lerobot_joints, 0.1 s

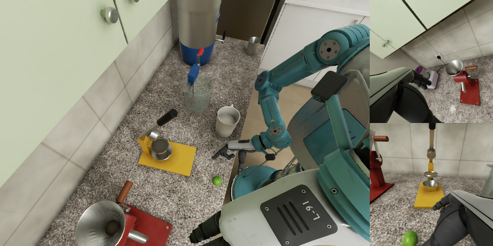R joints 4 31 -52 126 -30 -88 127, 378 -157 88, 53 33 -78, 53 -85 0, 70, tips 15 -12 123, 15 104 124, 6 43 75. L joints 113 5 -71 64 67 -98 55, 552 13 522, 0 0 -100, -100 0 0, 96, tips 15 12 123, 21 -106 124, 4 -106 125. Torso joints 434. Camera 618 0 796, -20 -49 -85, -92 40 -1
{"right_j1.pos": 3.9, "right_j2.pos": 30.9, "right_j3.pos": -52.1, "right_j4.pos": 126.1, "right_j5.pos": -30.5, "right_j6.pos": -87.5, "right_j7.pos": 127.3, "right_grip.pos": 73, "right_thumb_x.pos": 14.9, "right_thumb_y.pos": -11.6, "right_thumb_z.pos": 123.2, "right_index_x.pos": 15.4, "right_index_y.pos": 103.6, "right_index_z.pos": 124.3, "right_middle_x.pos": 5.8, "right_middle_y.pos": 43.4, "right_middle_z.pos": 74.9, "left_j1.pos": 113.1, "left_j2.pos": 5.1, "left_j3.pos": -71.4, "left_j4.pos": 64.2, "left_j5.pos": 67.5, "left_j6.pos": -97.5, "left_j7.pos": 55.0, "left_grip.pos": 100, "left_thumb_x.pos": 15.2, "left_thumb_y.pos": 11.9, "left_thumb_z.pos": 123.1, "left_index_x.pos": 21.2, "left_index_y.pos": -105.6, "left_index_z.pos": 124.2, "left_middle_x.pos": 4.1, "left_middle_y.pos": -106.2, "left_middle_z.pos": 125.3, "t1.pos": 433.5}

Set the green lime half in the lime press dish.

{"right_j1.pos": 4.9, "right_j2.pos": 28.7, "right_j3.pos": -52.4, "right_j4.pos": 120.8, "right_j5.pos": -31.0, "right_j6.pos": -84.6, "right_j7.pos": 128.4, "right_grip.pos": 54, "right_thumb_x.pos": 14.9, "right_thumb_y.pos": -1.3, "right_thumb_z.pos": 125.0, "right_index_x.pos": 15.4, "right_index_y.pos": 87.6, "right_index_z.pos": 125.3, "right_middle_x.pos": 5.7, "right_middle_y.pos": 43.5, "right_middle_z.pos": 75.3, "left_j1.pos": 113.1, "left_j2.pos": 5.1, "left_j3.pos": -71.4, "left_j4.pos": 64.2, "left_j5.pos": 67.5, "left_j6.pos": -97.5, "left_j7.pos": 55.0, "left_grip.pos": 100, "left_thumb_x.pos": 15.2, "left_thumb_y.pos": 11.9, "left_thumb_z.pos": 123.1, "left_index_x.pos": 21.2, "left_index_y.pos": -105.6, "left_index_z.pos": 124.2, "left_middle_x.pos": 4.1, "left_middle_y.pos": -106.2, "left_middle_z.pos": 125.3, "t1.pos": 433.5}
